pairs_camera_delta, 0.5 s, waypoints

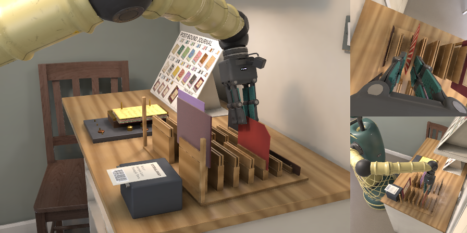R 176 0 1024, 14 99 0, -91 13 -39, 22. Base. Camera 463, 0 -95 -31

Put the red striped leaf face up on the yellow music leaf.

position x=+0 y=+1 z=+1 rotation rx=+0.1 ry=+0.0 rz=+0.0 grip=-22 | base forward=+0 left=+0 turn_left=+0.0
